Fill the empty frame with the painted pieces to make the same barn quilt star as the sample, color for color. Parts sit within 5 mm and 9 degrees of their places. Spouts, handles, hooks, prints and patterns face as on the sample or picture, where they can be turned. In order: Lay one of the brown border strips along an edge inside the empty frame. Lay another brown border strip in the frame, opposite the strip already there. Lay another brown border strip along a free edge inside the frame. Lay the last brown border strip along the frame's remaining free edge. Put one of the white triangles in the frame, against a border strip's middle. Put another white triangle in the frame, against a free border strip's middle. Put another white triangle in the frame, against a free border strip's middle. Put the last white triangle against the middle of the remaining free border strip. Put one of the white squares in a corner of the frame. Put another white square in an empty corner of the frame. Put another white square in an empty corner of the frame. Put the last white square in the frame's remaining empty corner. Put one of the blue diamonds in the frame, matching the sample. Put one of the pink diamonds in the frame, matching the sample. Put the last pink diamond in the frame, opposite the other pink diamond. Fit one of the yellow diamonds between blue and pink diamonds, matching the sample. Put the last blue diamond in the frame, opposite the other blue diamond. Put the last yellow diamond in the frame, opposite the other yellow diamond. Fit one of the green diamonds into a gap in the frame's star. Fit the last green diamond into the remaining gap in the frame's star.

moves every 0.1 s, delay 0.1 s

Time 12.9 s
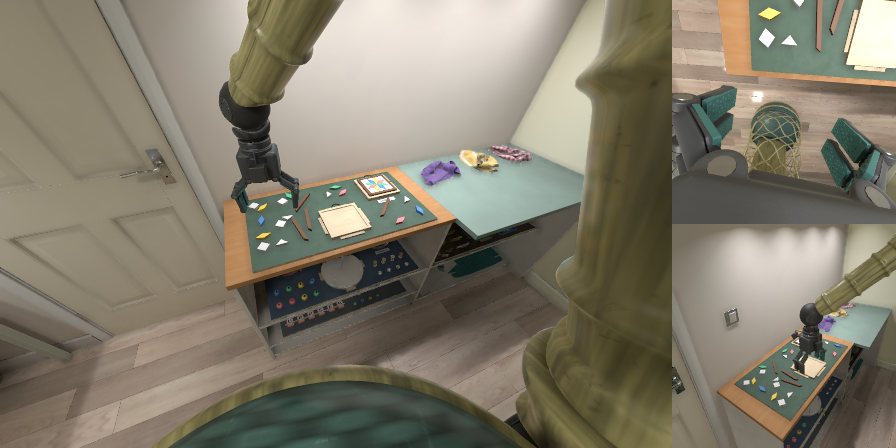C543 R457592363501600500599500515112e531465299

hold
B505500500
B518500500
B533500500
B544500501
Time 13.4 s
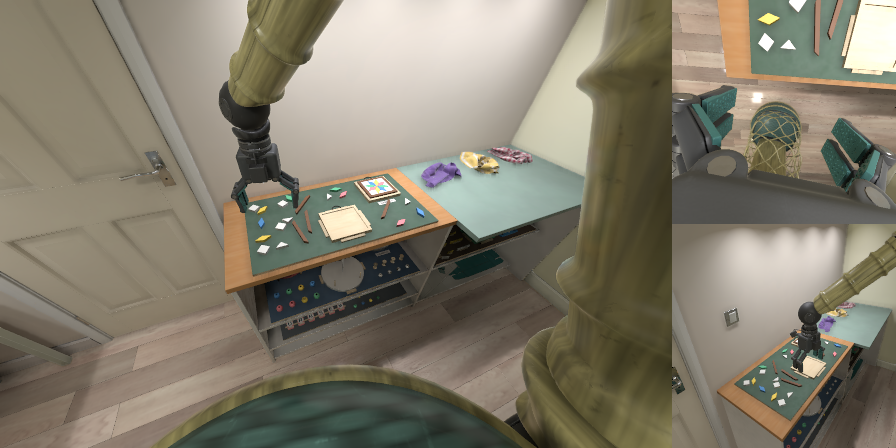C543 R456592364500600501599500515112e531465299

B547500501
B544500501
B534500500
B518500500
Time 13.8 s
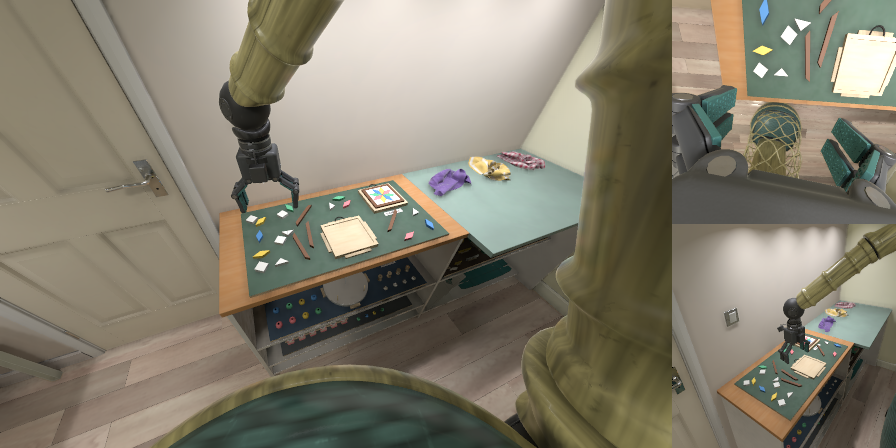C543 R457592363501600500599500515112e532465297

hold
hold
hold
hold
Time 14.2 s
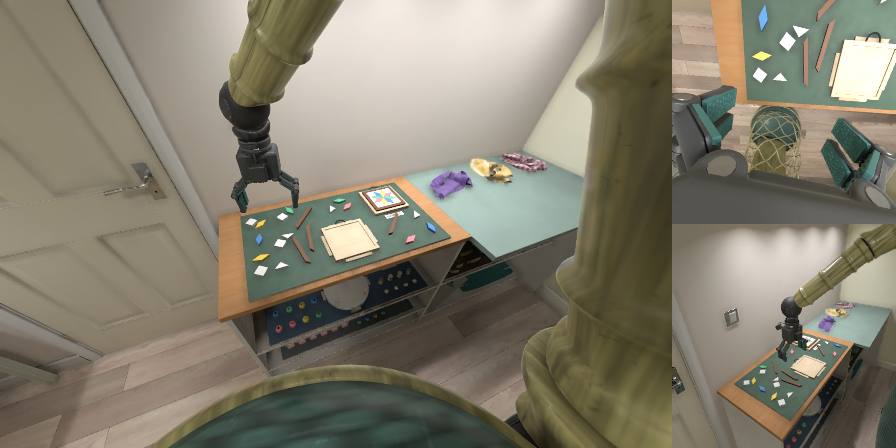C543 R457592364500600500599500515112e531465300

hold
hold
hold
hold
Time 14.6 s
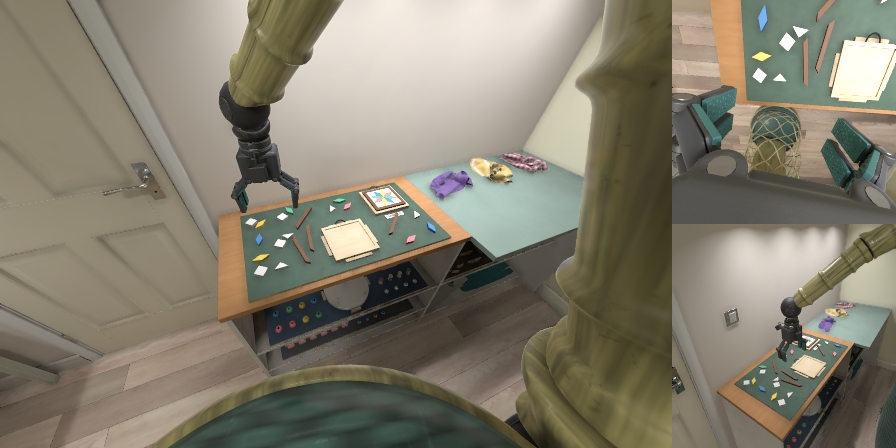C543 R457592363500600500599500515112e531465300

R501500503500500500460
R504500508500499500460
R509504520500499500460
R515510532500498500500
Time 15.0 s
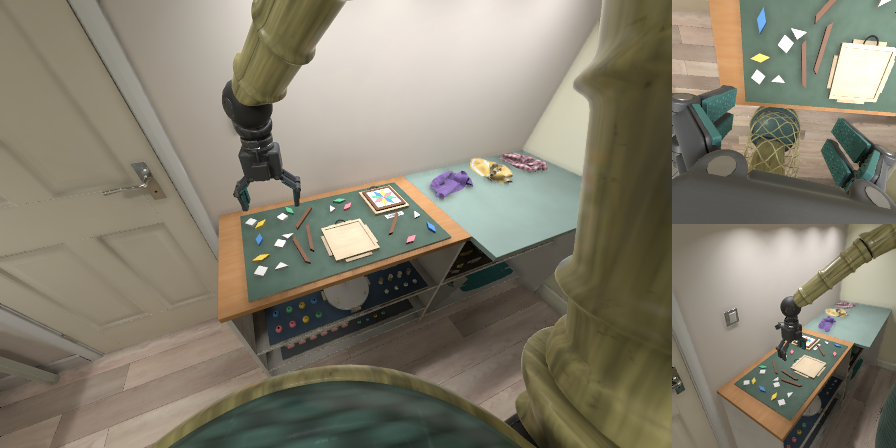C543 R458592366500600500599500516112e532465301

R520518544500497500500
R523523551500497500500
R523528553501497500460
R522532549501497500460e509526539
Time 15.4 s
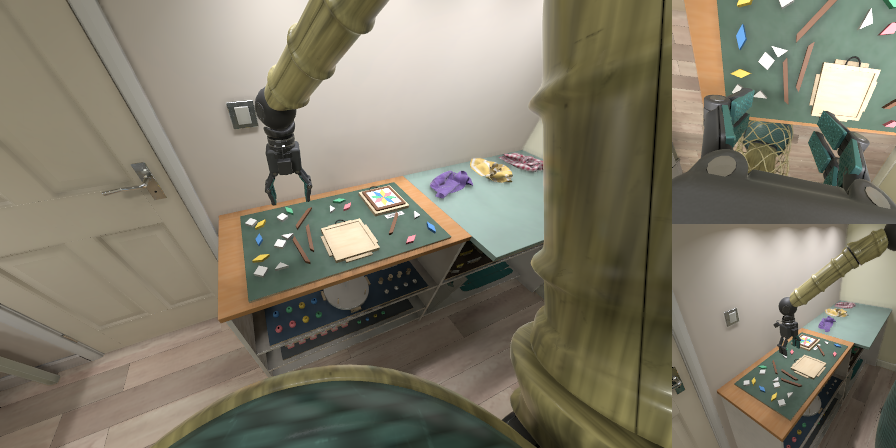C543 R466601386500600499598500520069e535472314

R517533538501498500473
R512532526501498500500
R506529512
R501524503
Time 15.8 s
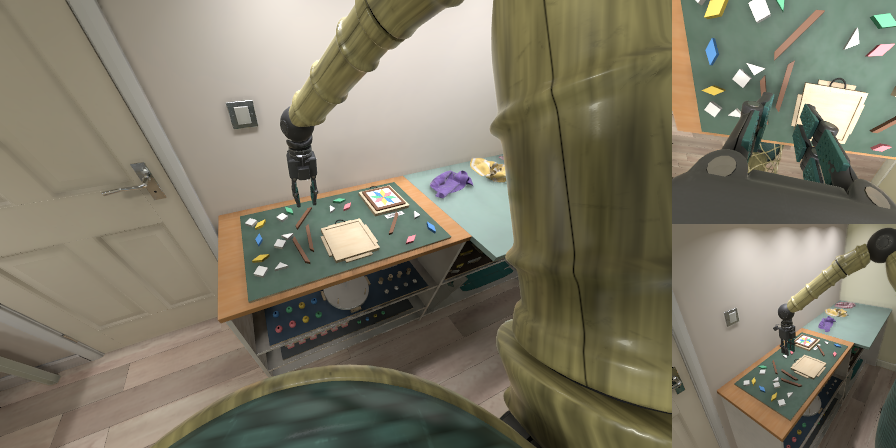C543 R473615400500600499597500523038e537483328

R499518500
R500512500
R500506500
hold
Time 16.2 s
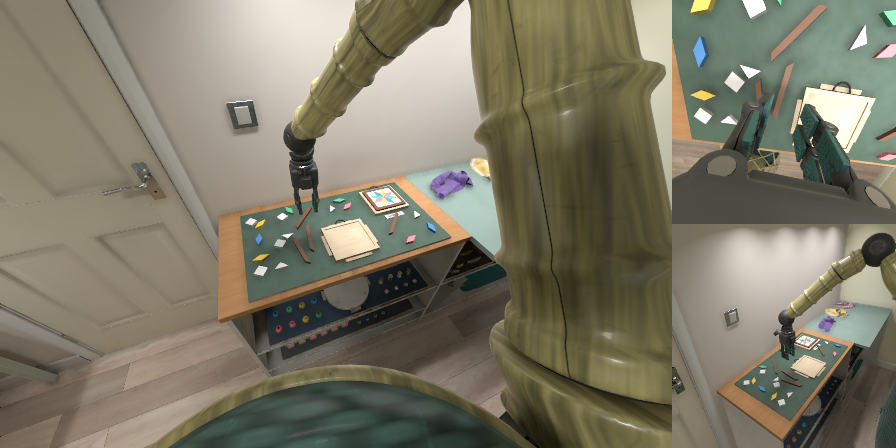C543 R473622401500600500597500523038e535487332

hold
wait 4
R500502499
R499507499
R499514500
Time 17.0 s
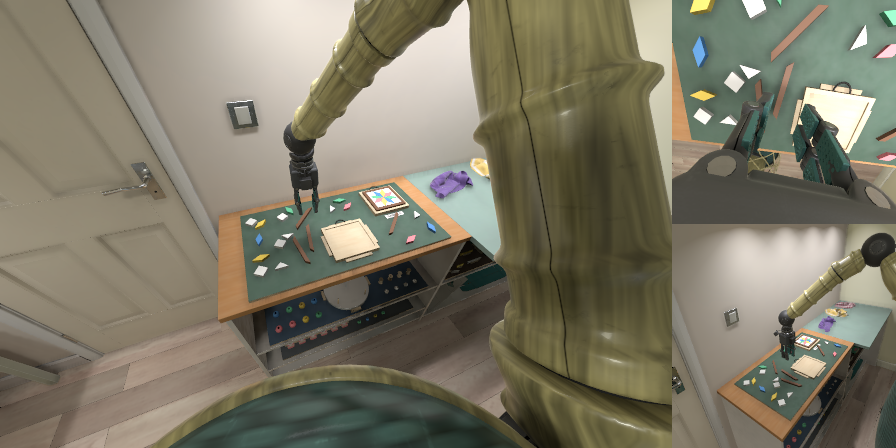C543 R473622401500600500597500523038e535487332

R498521500
R498527499
R498530498
R498531499e493516513
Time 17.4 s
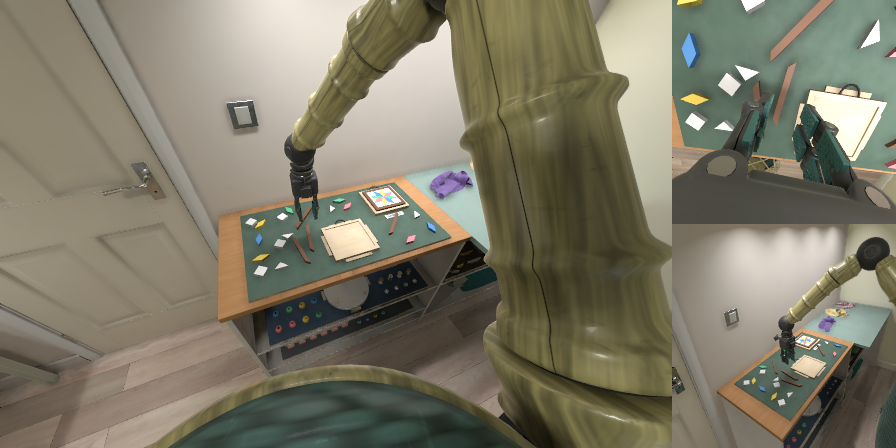C543 R473631401500600500597500523038e532491336

R499531500
R500529500
R500525500
R500518499
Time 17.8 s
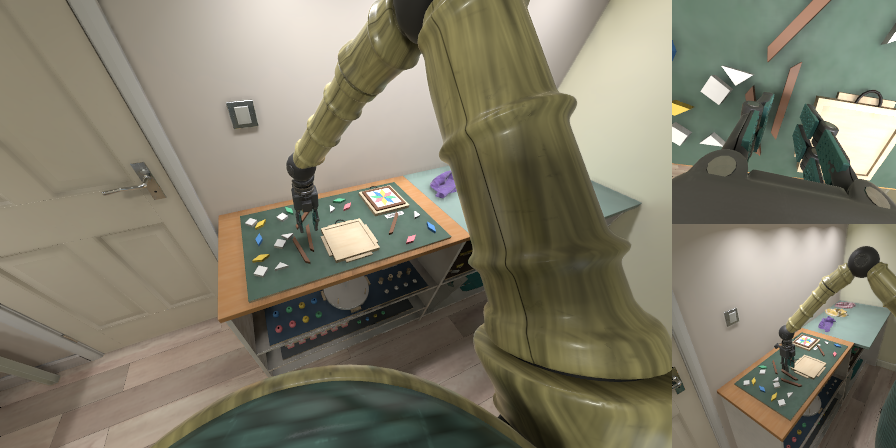C543 R472645400500600500597500523038e528498341

R500512500
R500505500
hold
hold
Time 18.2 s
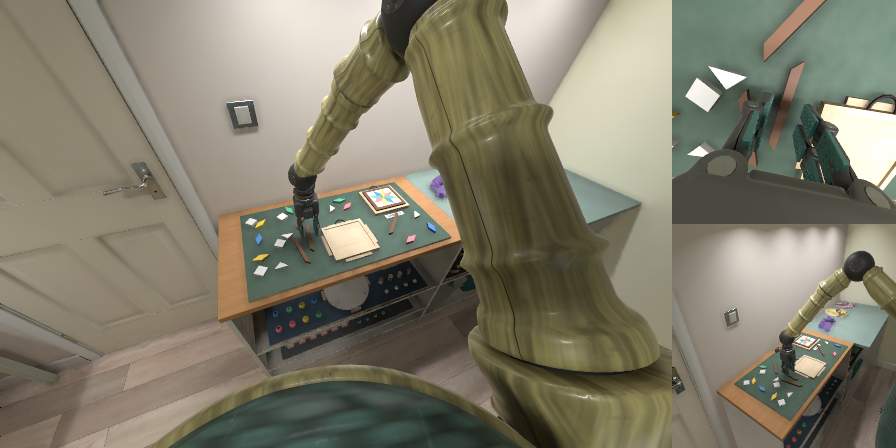C543 R472650400500600500597500523038e526501343

hold
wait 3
R500504499500500500487
R500508499
R499511499
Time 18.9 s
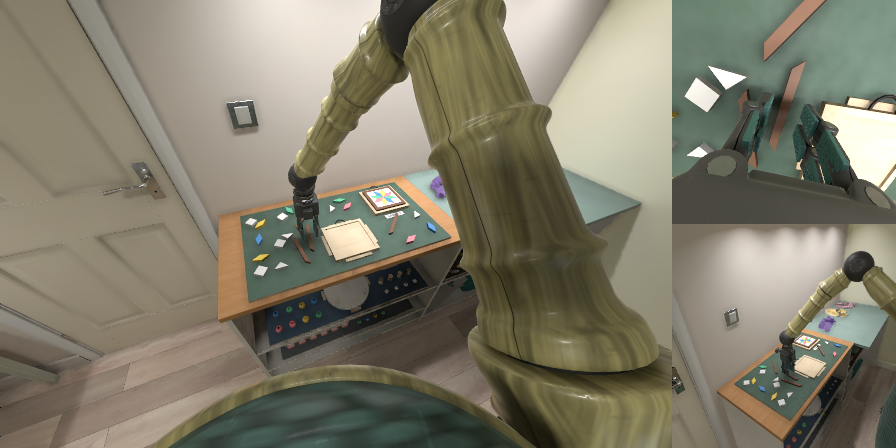C543 R472652400500600500597500523035e526501344

R499510499
R500508499
R501505500
hold
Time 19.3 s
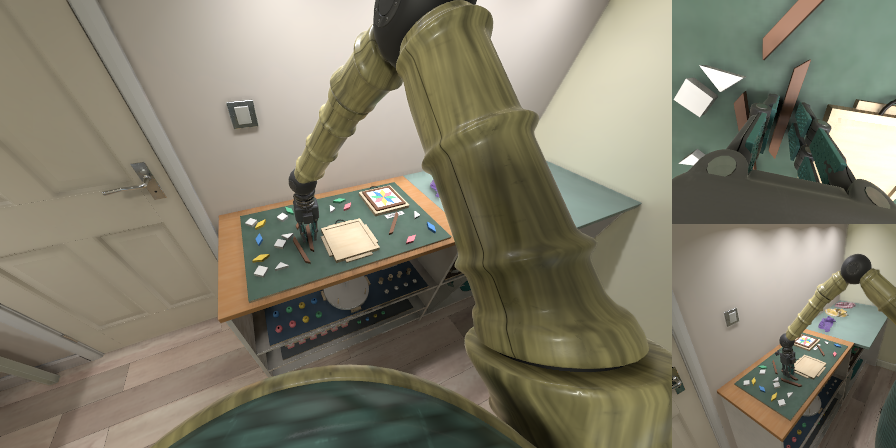C543 R472656400500600500597500523025e524504345

hold
R500500500500501500485
hold
hold
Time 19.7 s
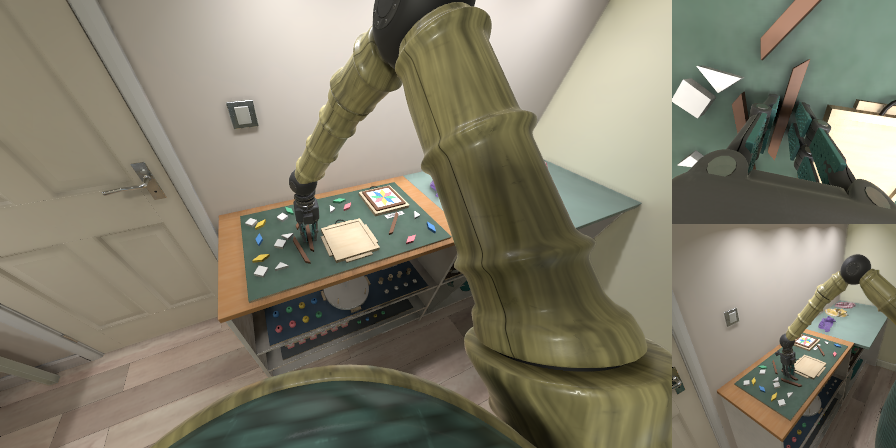C543 R472656400500600500597500522019e524504345

hold
hold
R499500499500499500496
hold
R500500500
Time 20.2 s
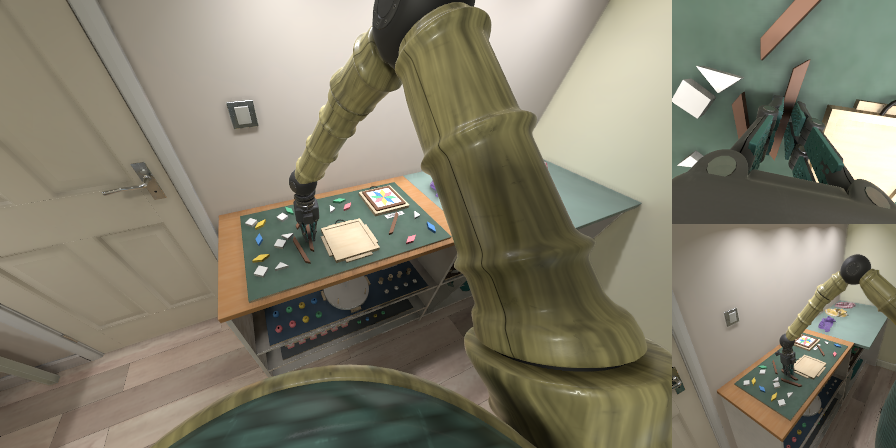C543 R472656400500600500597500523013e524504345

hold
R500499500
R500494500
R500489500
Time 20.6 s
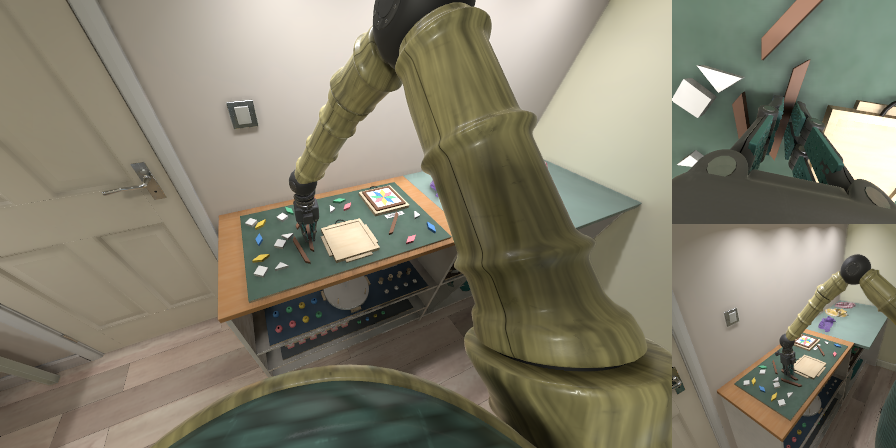C543 R472656400500600500597500523013e524504345

R501482499
R504478499
R513478500
R524482502500498500500e527487496
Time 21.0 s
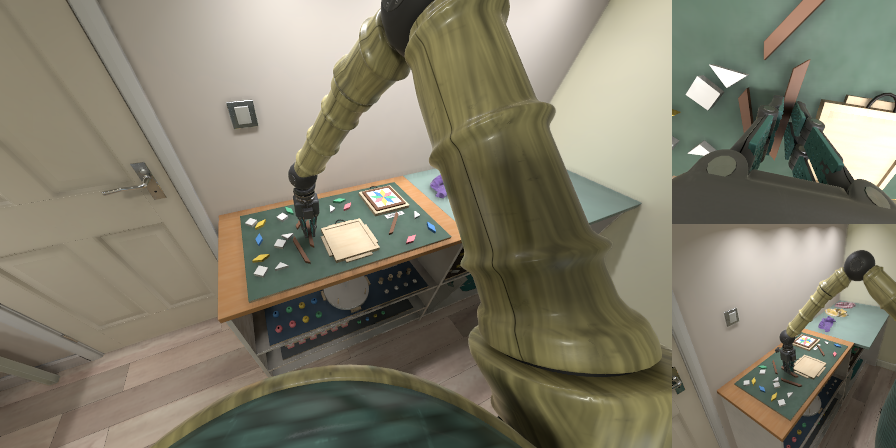C543 R473649400500600500597500523013e527499342

R540489503500497500500
R554496504500496500500
R561500504500496500500
R563500504500495500500
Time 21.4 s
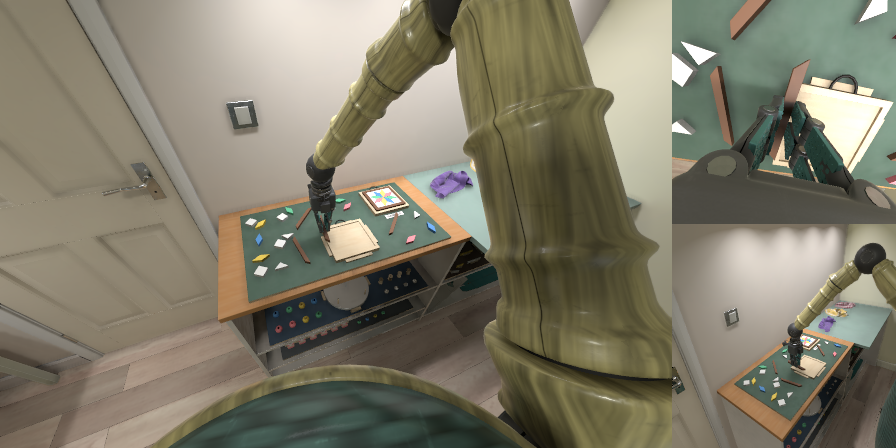C543 R486644401500600500596500526013e541495341

R561501504500495500500e548498498
R557501504500496499500e544500498
R545503503500497499500
R531506502500498499500
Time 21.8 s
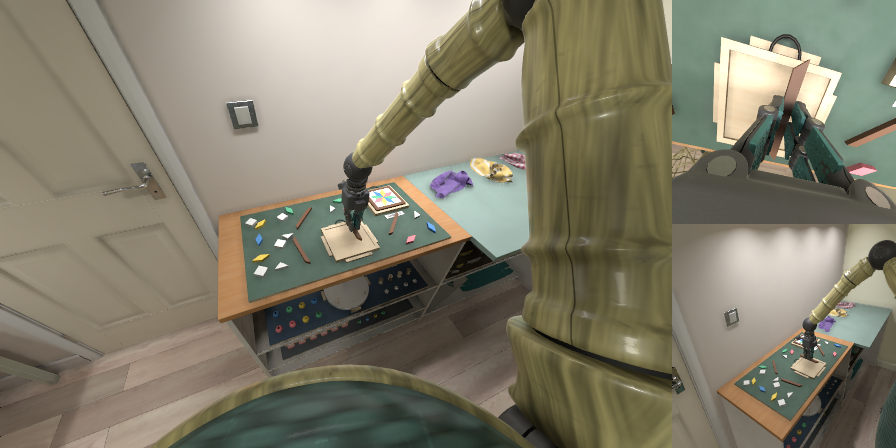C543 R513644403499600500594501533013e562494340

R516508501
R506508501
R501506500
R500504500
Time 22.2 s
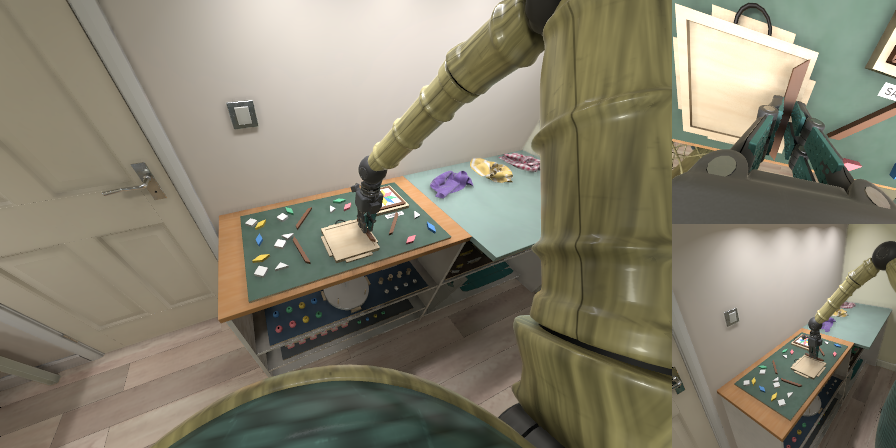C543 R525647404500600500594500535013e567495341

hold
R499500500
hold
hold
hold
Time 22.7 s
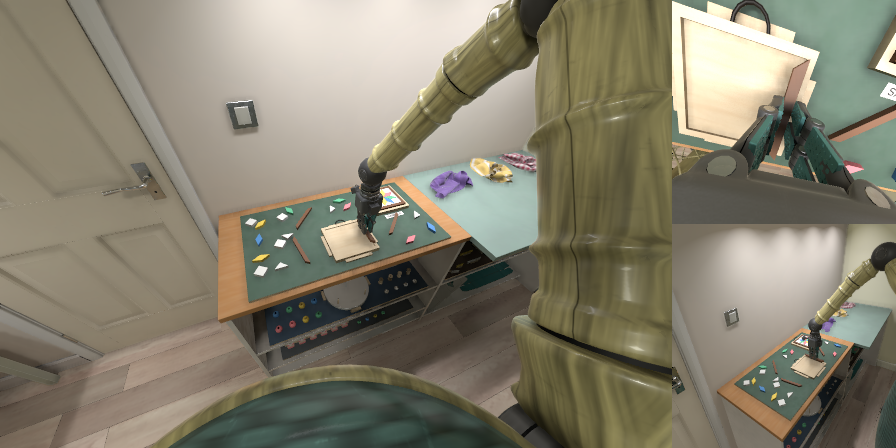C543 R525649404500600500594500535013e567496342

R500501500
R500502499
R500503499499500499500
R500505499498500499500
R499506500498500499500
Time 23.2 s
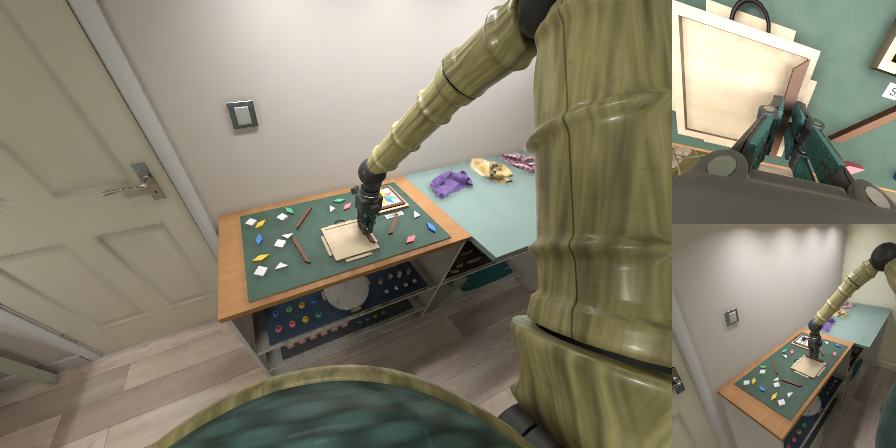C543 R525649404500600500594500535013e566496342

R500505500
R500503499499499500500
R499501500
R499501501500500500500
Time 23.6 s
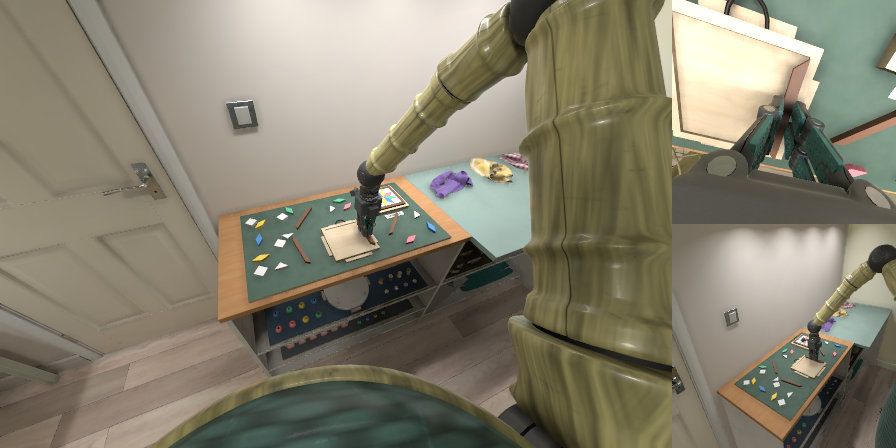C543 R525652404501600497593500536013e566498344

R499502501501501500500
R500502500503500501500
R501502499
R502501499
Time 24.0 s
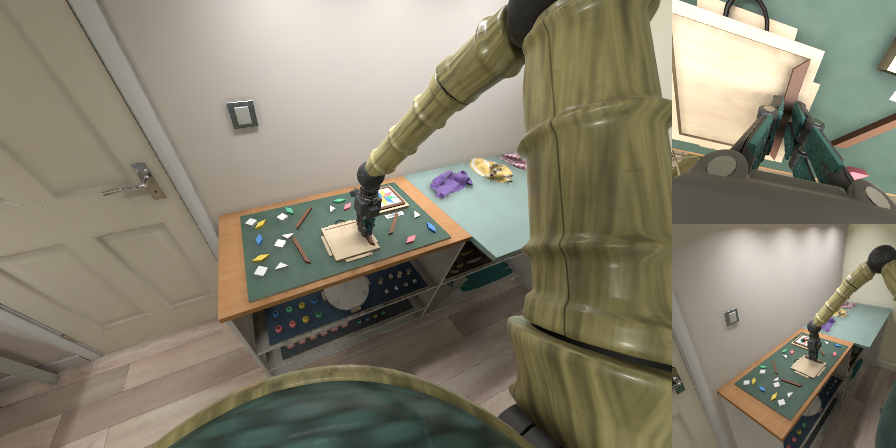C543 R525653404501600499593500536013e565499344

hold
R500500500500500500510
R500500500500500500508
hold
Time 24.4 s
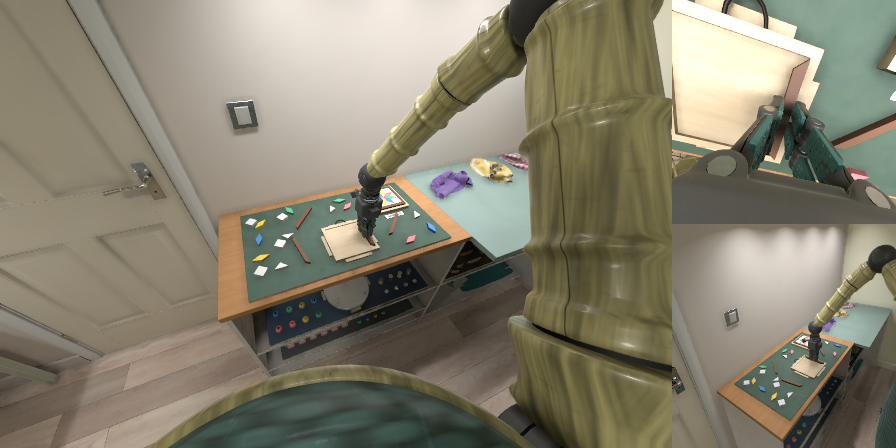C543 R525653404500600500593500536015e566498344

hold
hold
R499501500
R499503500
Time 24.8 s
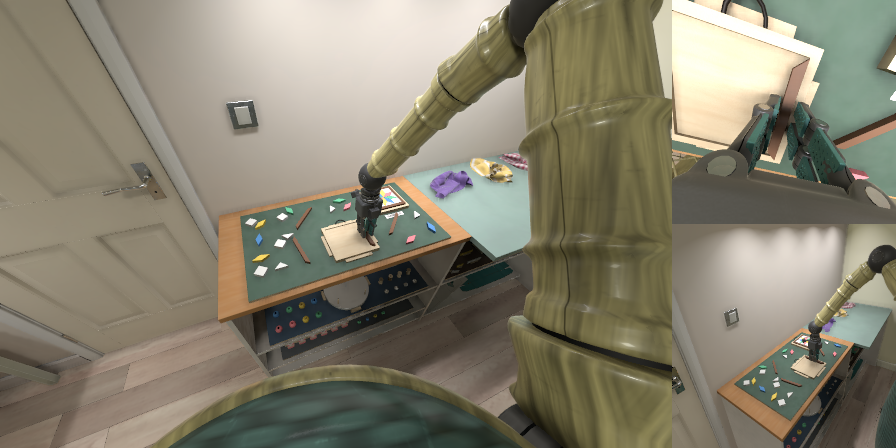C543 R526653404500600500593500536021e566499344

R500503500
hold
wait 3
R500497500500500500517
R501492500500501500500
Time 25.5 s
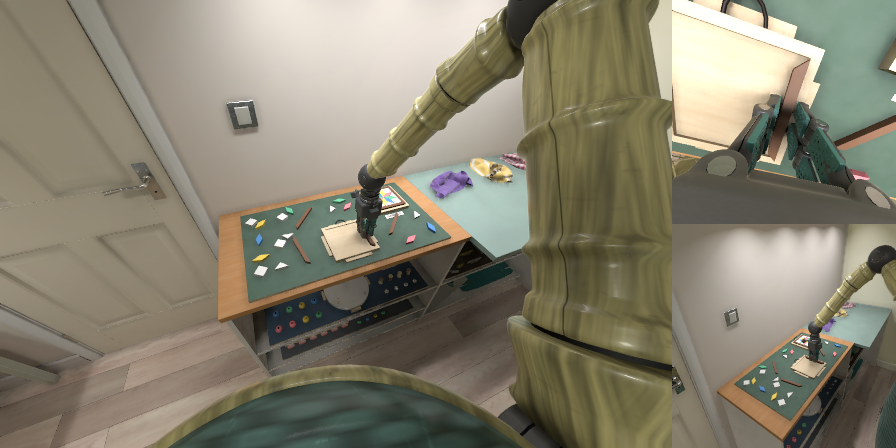C543 R525654404500600500593500536021e565499345

R505486502500503500500
R511483505500507500500
R523486512500516500500
R535491519500525500500e514499496
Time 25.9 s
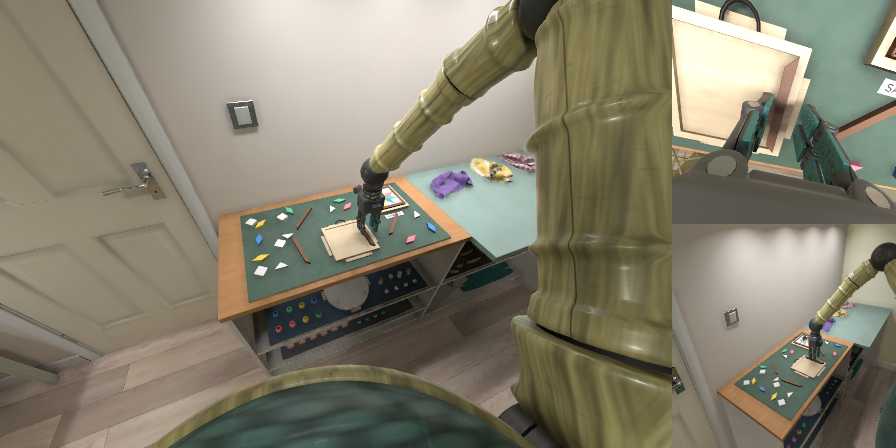C543 R528648405500600500595500531038e567496342

R546495524500531500500
R550499526500533500500
R544502524500530500500
R534504518500524500500
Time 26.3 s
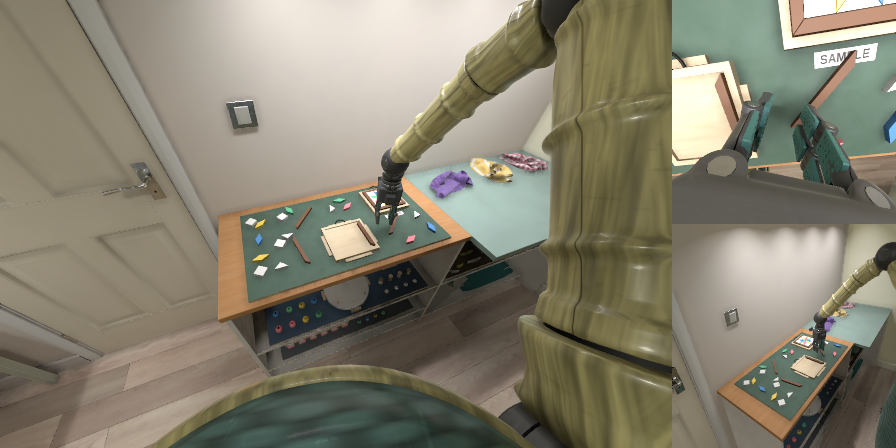C543 R546646415500600500599500487038e573497341

R521506511500514500500
R510507505501507499500
R503507501
R499504500
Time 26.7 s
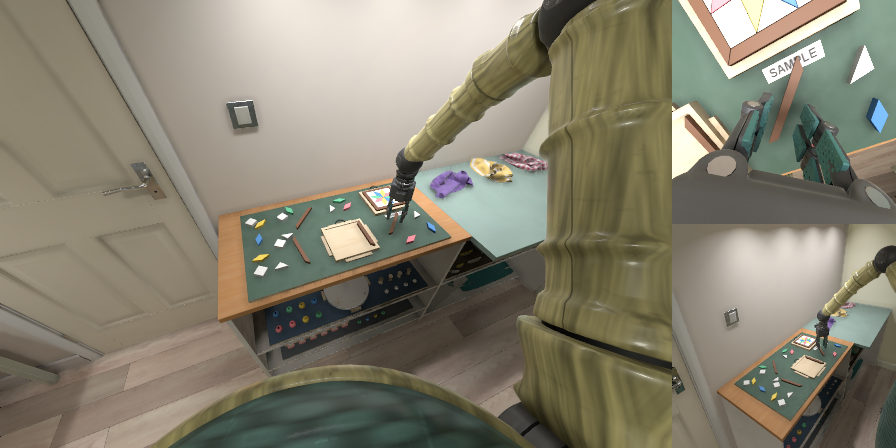C543 R557648421499600500593501464038e575500343

R499502500
hold
hold
hold
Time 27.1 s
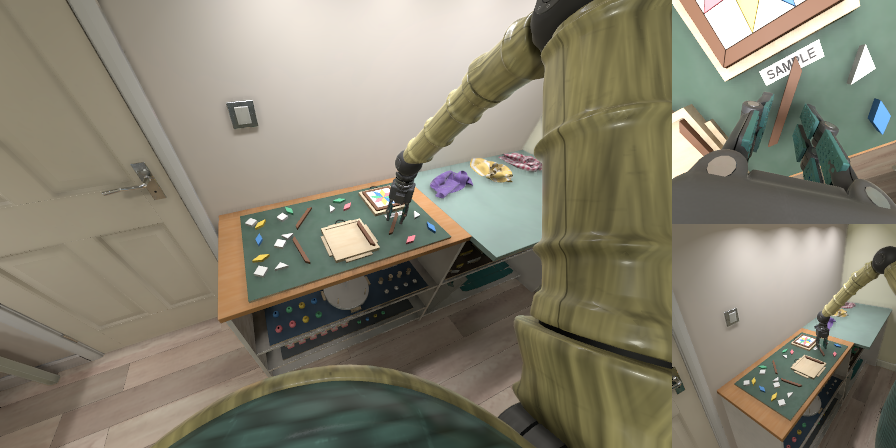C543 R557650421500600500593500463038e574500344

hold
hold
R500504500500500500487
R500508500
R500511500
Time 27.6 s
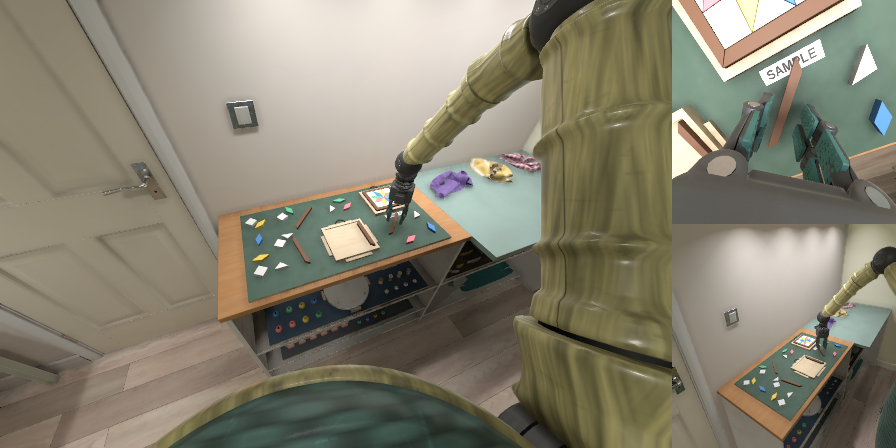C543 R557651421500600500593500463030e574501344

R500511499
R499508499
R499505500
hold
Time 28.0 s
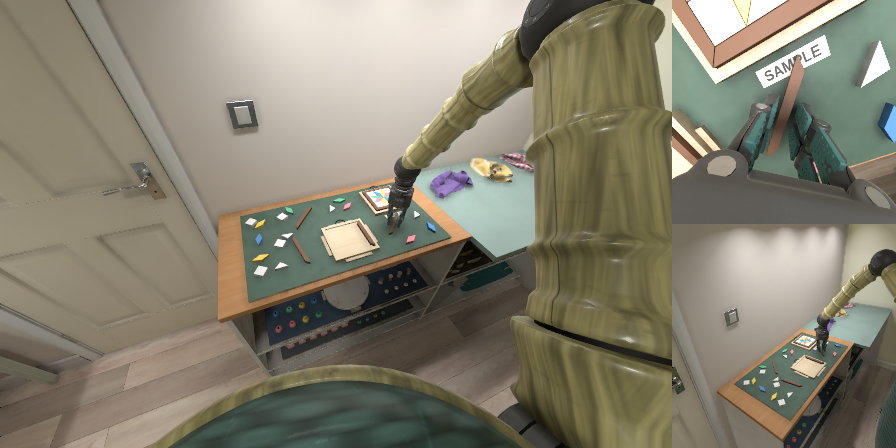C543 R557655421500600500593500463025e573503346

hold
R500499500500500500484
hold
hold
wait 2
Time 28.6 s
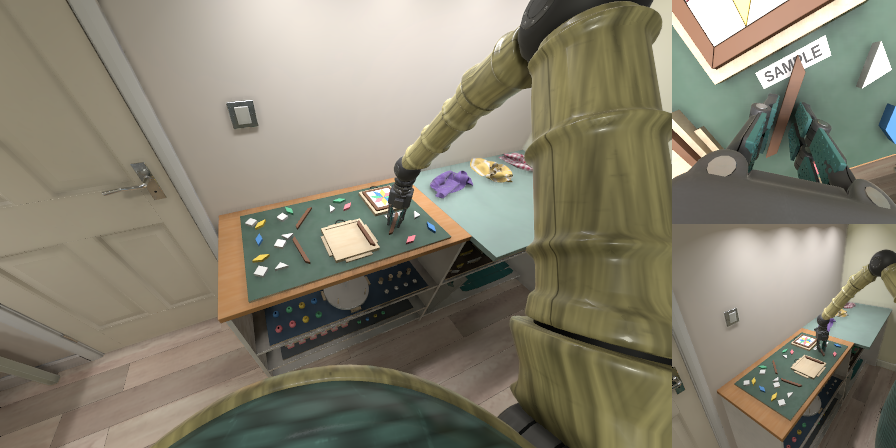C543 R557655421500600500593500463025e573504347

hold
hold
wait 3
R500495499
R499489499
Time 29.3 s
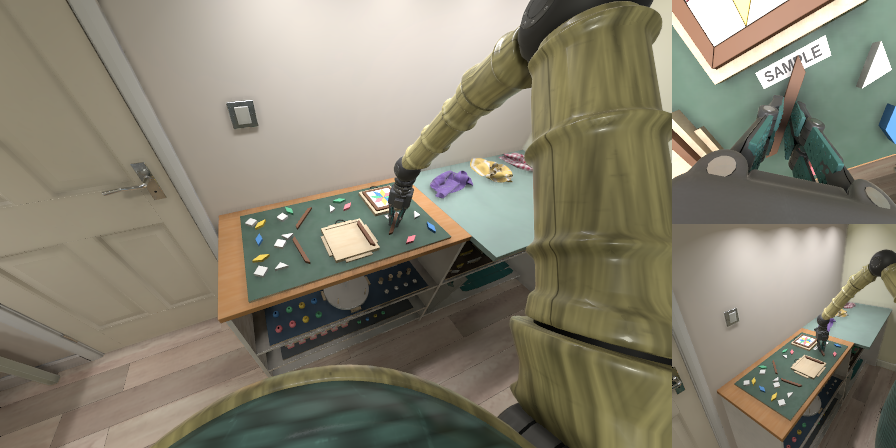C543 R557655421500600500593500463013e573504347

R498482499
R496478498500499500500e505489490
R488480494499495500500e502488490
R477484490500492500500e494488491
